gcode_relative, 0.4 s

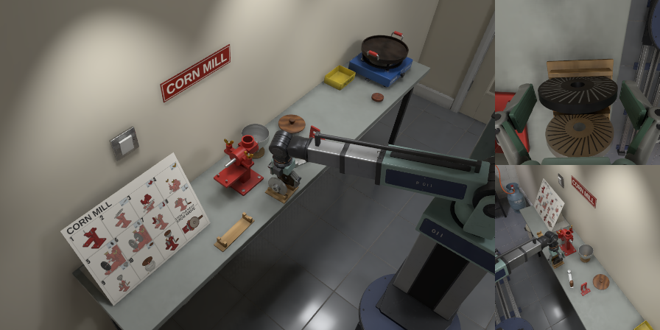R 162 -618 43, -21 -1 -98, -5 100 0, 95. Base. Camera 1062 -35 1275, -51 -44 -74, -65 76 0

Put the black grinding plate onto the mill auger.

G91 G1 X0.0 Y-0.1 Z-0.5 A0.0 B0.0 C0.0 S55.1
